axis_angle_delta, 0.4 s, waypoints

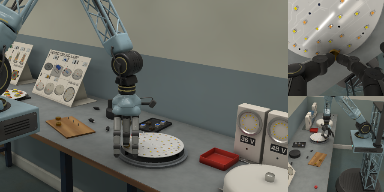R 454 -226 64, 0 1 -100, -77 -63 -1, 2, tips 0 -14 172, 30 94 176, 0 10 175, -30 94 176. Camera -480 -1001 570, 77 58 -27, 61 -80 2

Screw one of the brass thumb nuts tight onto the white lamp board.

position: 0.1 -0.2 -0.6; rotation: -0.41 0.48 -0.78 0.5; gripper: 0.0; thumb: 0.0 2.1 -1.0; index: 0.0 0.1 0.0; middle: 0.0 -3.5 -2.1; ring: 0.0 0.1 0.0
